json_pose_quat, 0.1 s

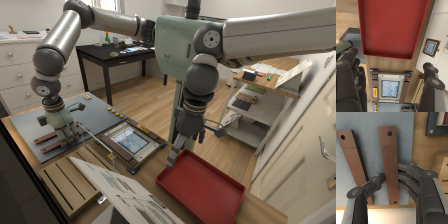R 626 -157 27, -2 -2 -100, -1 100 -2, 22, tips 0 -21 145, 23 19 146, 0 19 147, -23 19 147. L 444 273 142, 0 -1 -100, 100 0 0, 126, tips 0 76 145, 23 -74 146, 0 -74 147, -23 -70 150. Base. Camera 763 404 498, -69 -46 -56, -60 79 11
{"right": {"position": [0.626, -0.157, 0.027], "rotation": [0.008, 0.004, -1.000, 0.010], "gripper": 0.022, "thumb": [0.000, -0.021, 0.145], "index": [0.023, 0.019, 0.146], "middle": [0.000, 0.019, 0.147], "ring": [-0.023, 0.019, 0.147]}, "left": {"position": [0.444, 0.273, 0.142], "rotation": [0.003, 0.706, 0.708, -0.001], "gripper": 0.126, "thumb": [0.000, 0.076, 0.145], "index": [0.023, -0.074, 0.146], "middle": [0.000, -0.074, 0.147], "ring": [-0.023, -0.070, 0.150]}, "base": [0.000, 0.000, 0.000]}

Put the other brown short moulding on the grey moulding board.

{"right": {"position": [0.625, -0.156, 0.023], "rotation": [0.007, 0.003, -1.000, 0.010], "gripper": 0.007, "thumb": [0.000, -0.004, 0.138], "index": [0.023, 0.010, 0.144], "middle": [0.000, 0.009, 0.144], "ring": [-0.023, 0.010, 0.144]}, "left": {"middle": [0.000, -0.073, 0.147], "ring": [-0.023, -0.075, 0.147]}}
